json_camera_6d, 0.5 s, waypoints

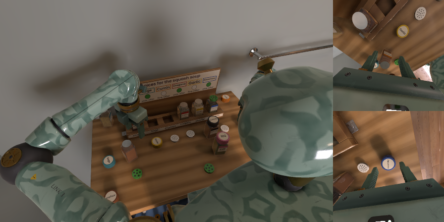R 359 36 753, 1 72 69, 99 -8 7, 60. L -116 71 626, 2 72 69, 78 43 -46, 58. Base. Camera 609, -2 -72 -69
{"right": {"position": [0.359, 0.036, 0.753], "rotation": [-0.105, -0.686, 0.720, 0.994, -0.083, 0.066], "gripper": 0.060}, "left": {"position": [-0.116, 0.071, 0.626], "rotation": [0.627, -0.549, 0.552, 0.778, 0.426, -0.461], "gripper": 0.058}, "base": [0.000, 0.000, 0.000]}

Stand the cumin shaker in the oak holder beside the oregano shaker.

{"right": {"position": [0.358, 0.036, 0.753], "rotation": [-0.105, -0.687, 0.719, 0.994, -0.084, 0.065], "gripper": 0.060}, "left": {"position": [-0.147, 0.099, 0.604], "rotation": [0.791, -0.433, 0.432, 0.611, 0.541, -0.578], "gripper": 0.058}, "base": [0.000, 0.000, 0.000]}
